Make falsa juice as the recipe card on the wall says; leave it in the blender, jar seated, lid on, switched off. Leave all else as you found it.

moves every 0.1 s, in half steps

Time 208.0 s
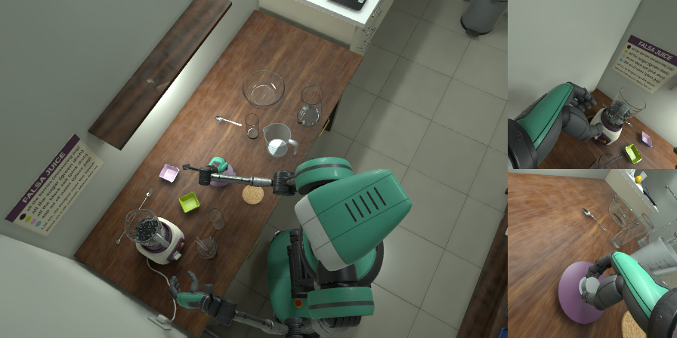C568 R441941426499600500537500593028t515522624i524562625m506568625r490543556l478542551e517892390 L425859292467556576592500540038t515480624i521427626m504426626r487426622l472424610e524892250

hold
hold
hold
hold
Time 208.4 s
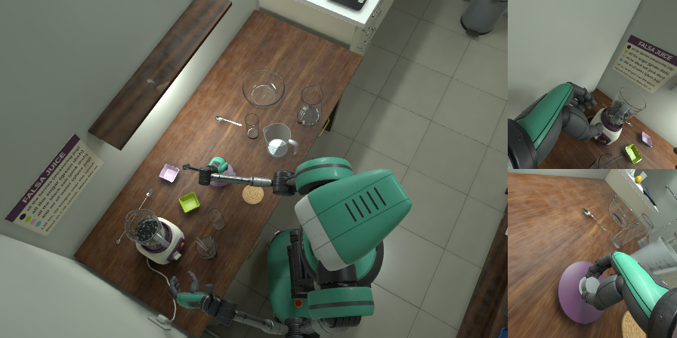C568 R441941426499600500537500593028t515522624i524562625m506568625r490543556l478542551e517892390 L425859292467556576592500540038t515480624i521427626m504426626r487426622l472424610e524892250

hold
hold
hold
hold
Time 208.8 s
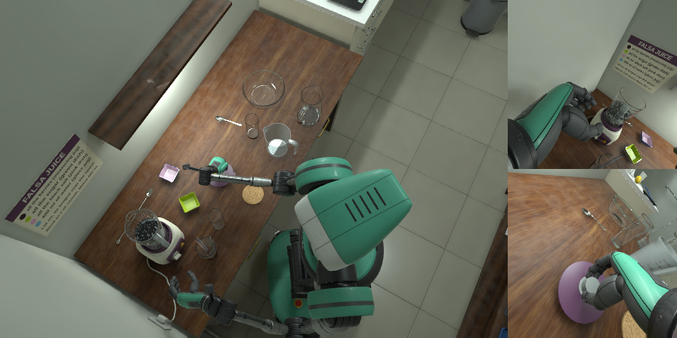C568 R441941426499600500537500593028t515522624i524562625m506568625r490543556l478542551e517892390 L425859292467556576592500540038t515480624i521427626m504426626r487426622l472424610e524892250

hold
hold
hold
hold
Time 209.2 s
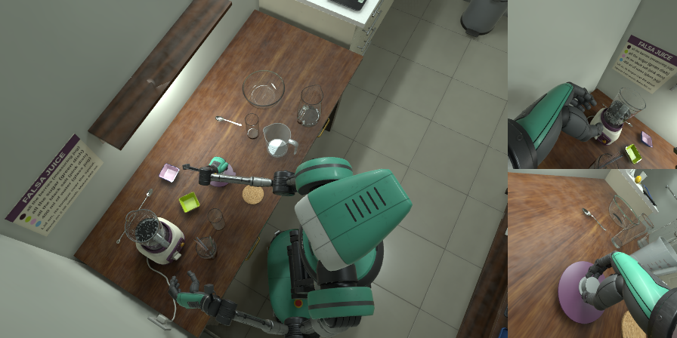C568 R441941426499600500537500593028t515522624i524562625m506568625r490543556l478542551e517892390 L425859292467556576592500540038t515480624i521427626m504426626r487426622l472424610e524892250

hold
hold
hold
hold
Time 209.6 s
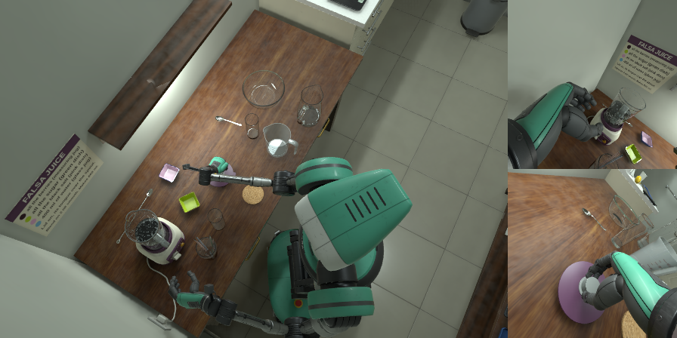C568 R441941426499600500537500593028t515522624i524562625m506568625r490543556l478542551e517892390 L425859292467556576592500540038t515480624i521427626m504426626r487426622l472424610e524892250

hold
hold
hold
hold
